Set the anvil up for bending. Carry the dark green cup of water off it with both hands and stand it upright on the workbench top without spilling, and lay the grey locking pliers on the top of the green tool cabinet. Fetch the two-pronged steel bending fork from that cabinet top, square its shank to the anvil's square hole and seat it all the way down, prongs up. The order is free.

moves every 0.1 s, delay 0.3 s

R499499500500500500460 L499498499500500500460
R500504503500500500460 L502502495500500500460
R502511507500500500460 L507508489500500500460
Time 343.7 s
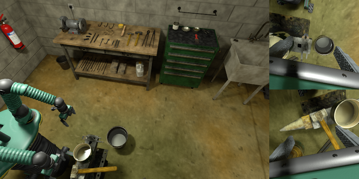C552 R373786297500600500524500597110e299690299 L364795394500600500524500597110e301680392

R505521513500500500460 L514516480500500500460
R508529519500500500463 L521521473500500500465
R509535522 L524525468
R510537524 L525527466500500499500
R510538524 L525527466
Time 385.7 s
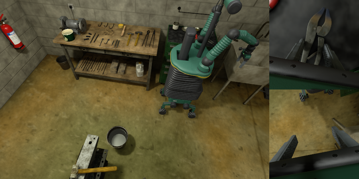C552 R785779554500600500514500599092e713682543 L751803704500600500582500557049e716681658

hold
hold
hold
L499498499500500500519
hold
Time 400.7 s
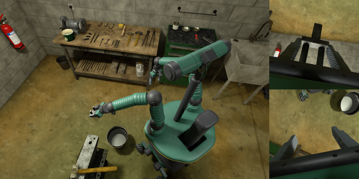C552 R550780488500600500415500447092e605682440 L417766397434571525464500407068e530678371

hold
hold
hold
hold
L499507495500499501500
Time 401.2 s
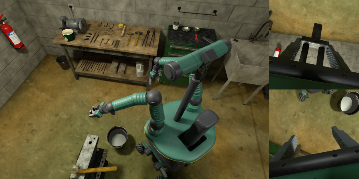C552 R549779487500600500415500447092e605682440 L416766396434571525464500407068e529678371

L495519491
L492528488500498500500
L491531486500498500500
L492534485501497500500
L491539483501497500500
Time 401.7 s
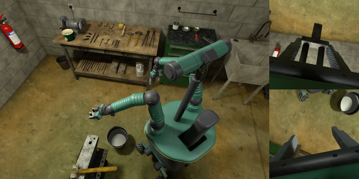C552 R550779488500600500415500447092e605682440 L414772394433570524465500406068e526678371

L489543482500497500500
L487546481499497501500
L486547480499496501500
L486547479500496501500
L487547480500496501500
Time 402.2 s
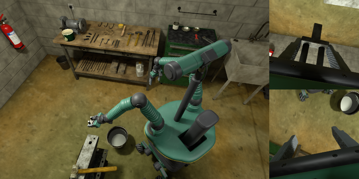C552 R549779487500600500415500447092e605682440 L408794386433571521470501405068e508685372

L487547480500496501500
L487547481500496500500e463544512
L488546482500497500500e467545508
L489544484500497501500e471545504
L493541487e477541500
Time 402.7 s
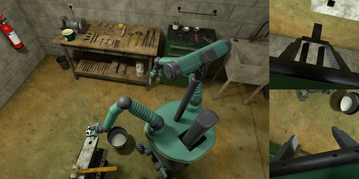C552 R549779487500600500415500447092e605682440 L399821375431570516477500403068e485702379

L496536491
L498529495
L500521497
L502509499
hold
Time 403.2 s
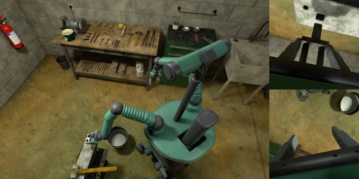C552 R549779487500600500415500447092e605682440 L394844369430571514480500402068e471724380

L502495500
hold
hold
hold
L501496500
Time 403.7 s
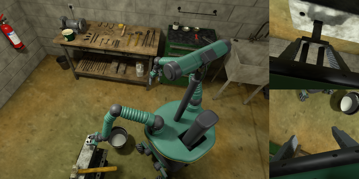C552 R549779488500600500415500447092e605682440 L393849368430570514480500402068e469731381

L500496500
hold
hold
hold
L502497500500499500500
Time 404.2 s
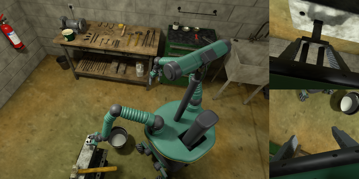C552 R549779488500600500415500447092e605682440 L393849368430570514480500402068e469731381

L502500500
L502501500
L502502500
L502501500
L502502500
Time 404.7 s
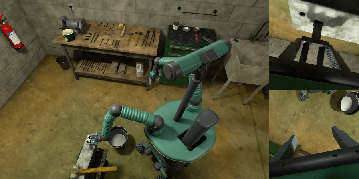C552 R549779488500600500415500447092e605682440 L393850368431571513481500402068e469731381

L502502500
L502501500
L502501500
L502501500
L502502500
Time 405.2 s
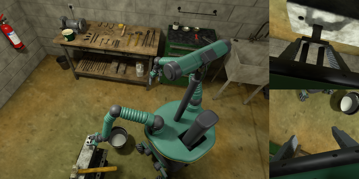C552 R549779488500600500415500447092e605682440 L393853368431571513481500402068e468734381

L502501500
L502501499
L502501499e498505496
L502502500
L502502500
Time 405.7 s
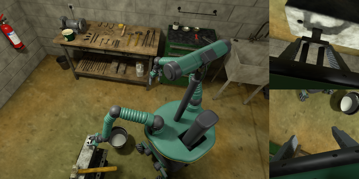C552 R549779488500600500415500447092e605682440 L393856369431571513481500402068e467737382

L502502500
L502501499
L502501499
L502501499
L501502500
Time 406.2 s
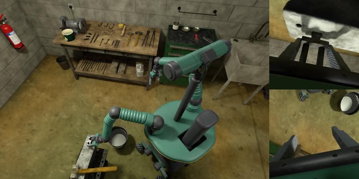C552 R549779488500600500415500447092e605682440 L393859369431571513481500402068e467740381

L501502500
L502502500
L503501499
L502501500
L501501500
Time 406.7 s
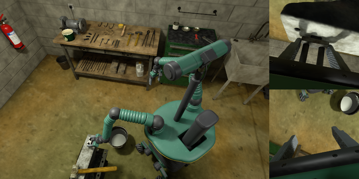C552 R549779488500600500415500447092e605682440 L393862368431571513481500402068e466743381

L502501500
hold
hold
L501498500
hold
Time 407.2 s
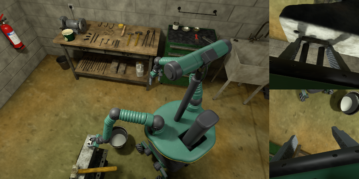C552 R550779488500600500415500447092e605681440 L393864368430570513481500402068e466745381

hold
hold
hold
hold
L502498500500500500520
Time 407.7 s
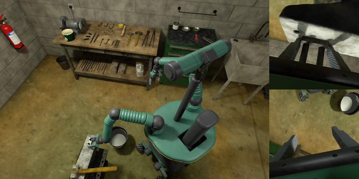C552 R549779487500600500415500447092e605682440 L393864368431571513481500402068e466744381

L502497500
hold
L501496499
hold
L501495499
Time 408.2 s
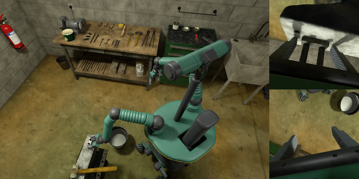C552 R549779488500600500415500447092e605682440 L393864369431571513481500402088e466744381

L505486499
L509474499
L515461498
L519452498
L524449499e518455509
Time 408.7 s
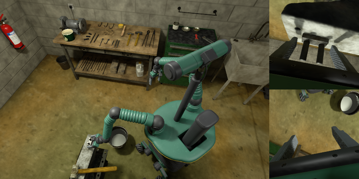C552 R549779488500600500415500447092e605682440 L394860368431571513481500402088e466742381

L527453499e520458510
L524463500e518466505
L517473500
L509486500
L503494500
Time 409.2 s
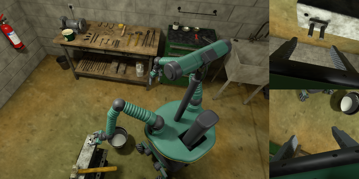C552 R550779488500600500415500447092e605682440 L405837367430571513481500402088e474721385

hold
hold
hold
hold
hold
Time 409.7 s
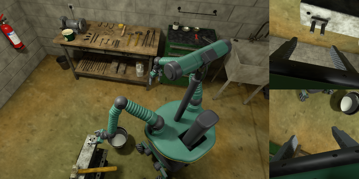C552 R549779488500600500415500447092e605682440 L408832368431571513481500402088e478714386

hold
hold
hold
hold
hold
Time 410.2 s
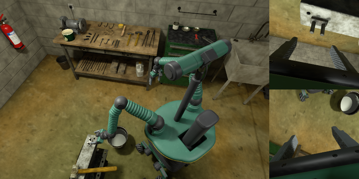C552 R549779488500600500415500447092e605682440 L408832368431571513481500402088e478714386

hold
hold
hold
hold
hold
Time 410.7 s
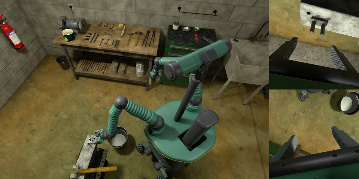C552 R550779488500600500415500447092e605682440 L408832368431571513481500402088e478714386

hold
hold
hold
hold
hold
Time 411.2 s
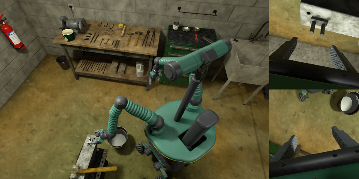C552 R550779488500600500415500447092e605682440 L408832368431571513481500402088e478714386

done
